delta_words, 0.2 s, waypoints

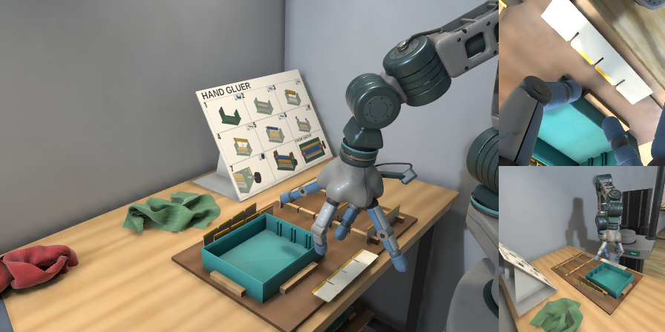R 154 415 660, -12 99 12, -69 1 -73, 41, tips 0 -14 159, 124 0 138, 0 46 158, -124 0 138. Camera 497, -1 38 92, 100 2 0

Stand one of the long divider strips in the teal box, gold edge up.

R near 2 cw 3 close 4t500504499i500500500m500500500r500500500
